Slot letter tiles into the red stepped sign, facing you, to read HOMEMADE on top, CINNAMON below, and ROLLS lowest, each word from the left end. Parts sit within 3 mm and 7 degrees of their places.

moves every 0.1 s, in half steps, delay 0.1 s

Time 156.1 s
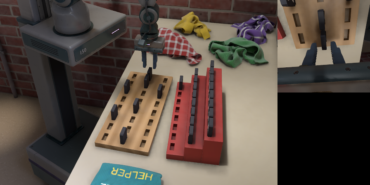C537 R505682535500600500404500527030e486538540

R500536500
R500542500
R498538499
R500530500
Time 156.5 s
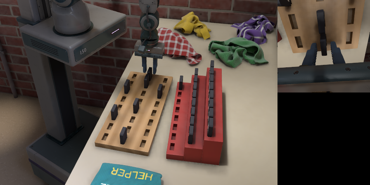C537 R505689535500600500404500527030e492543539

R501516498
R500506500
hold
hold
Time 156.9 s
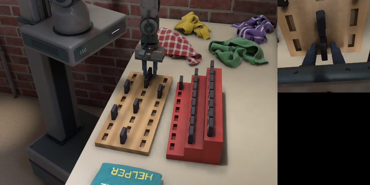C537 R505692535500600500404500527030e495547539

R500500500500500500470
hold
hold
hold
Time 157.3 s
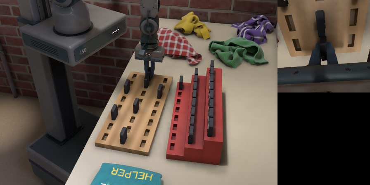C537 R505692535500600500404500527011e495547539

R500490500
R500476500
R501452498
R503424497
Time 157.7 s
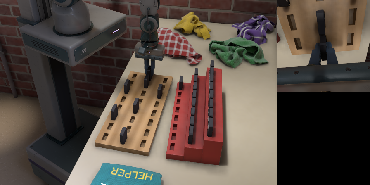C537 R505688535500600500404500527011e491543539

R512408485500498500500
R530410467500496500500e420444494
R552428443500494500500e445470481
R569450428e476494469
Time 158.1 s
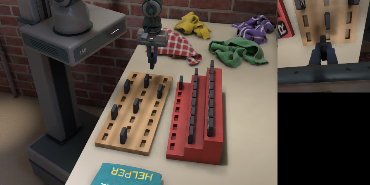C537 R509672531500600500403500525011e479533539

R575466418500496500500e496512460
R578474417500496500500e507522460
R575490418500496500500e519532458
R570516426500496500500
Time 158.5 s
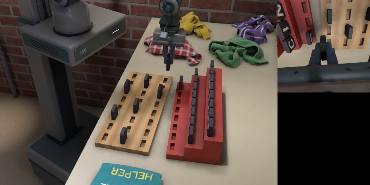C537 R524665515500600500403500522011e476534532

R552550443500496500500
R529578471499496497500
R508582490
R500564500498498499500
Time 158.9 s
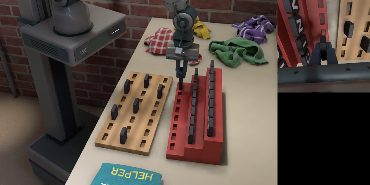C537 R533676505500600500402500520011e484544523

R500538500
R499516502
R499504502
hold
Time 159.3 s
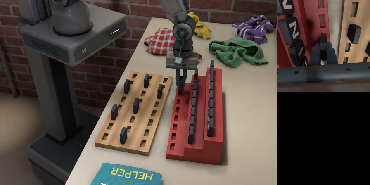C537 R533683505500600500402500519011e489550521

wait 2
R500504500
R500508500
R500512500
R500512500
